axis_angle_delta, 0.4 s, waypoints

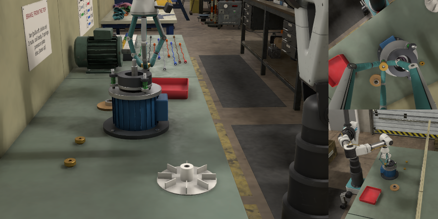R 468 -225 182, 0 0 -100, 89 46 0, 22, tips 0 -16 199, 16 9 199, -15 9 199. Base. Camera 429 1027 466, -1 -95 -32, -100 1 -1

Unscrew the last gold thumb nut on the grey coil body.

position: 0.1 0.1 0.0; rotation: 0.01 0.01 -1.00 12.0; gripper: 2.3; thumb: 0.0 -0.1 0.0; index: 0.1 0.0 0.0; middle: -0.1 0.0 0.0
base: 0.0 0.1 0.0
